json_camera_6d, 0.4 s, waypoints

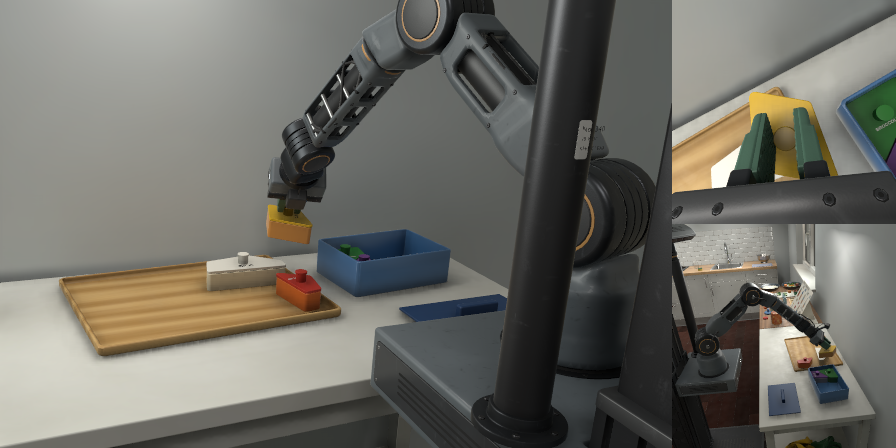R -85 -42 1365, -21 45 87, 98 9 20, 20. Base. Camera 493, 7 -96 -28
{"arm": {"position": [-0.085, -0.042, 1.365], "rotation": [-0.014, -0.889, 0.457, 0.977, 0.085, 0.196], "gripper": 0.020}, "base": [0.000, 0.000, 0.000]}

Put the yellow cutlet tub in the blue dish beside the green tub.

{"arm": {"position": [0.003, -0.043, 1.404], "rotation": [0.317, -0.855, 0.410, 0.925, 0.184, -0.334], "gripper": 0.014}, "base": [0.000, 0.000, 0.000]}
